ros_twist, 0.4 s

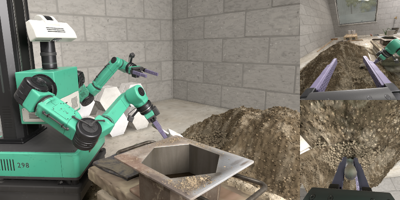R 533 42 236, 51 16 -85, -19 98 7, 21. L 454 340 473, 77 -61 -17, -62 -79 0, 80. Camera 580 -1072 633, -9 97 -21, 100 9 -3

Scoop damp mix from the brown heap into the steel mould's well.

right_twist: {linear: {x: 0.116, y: 0.028, z: -0.015}, angular: {x: 0.00, y: 0.00, z: 0.00}}
right_gripper: {position: 0.000}
left_twist: {linear: {x: 0.000, y: 0.000, z: 0.000}, angular: {x: 0.00, y: 0.00, z: 0.00}}
left_gripper: {position: 0.080}
